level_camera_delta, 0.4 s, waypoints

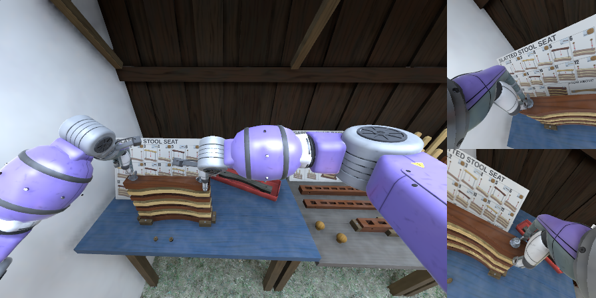R -61 386 380, -14 99 1, 4 0 100, 23, tips 15 19 124, 15 70 125, 6 45 63, -10 43 56. L -320 342 388, 0 100 3, 45 2 -89, 0, tips 16 -38 121, 17 -53 122, 6 -44 72, -10 -40 63. Base. Head 2 33. Camera 1450, 0 55 84, 100 0 0

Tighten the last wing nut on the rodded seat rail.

R500502499500500500485t499521495i504478494m500500500r500500500 L499500501497493500508t499508503i498489503m500500503r500500503 B500500500
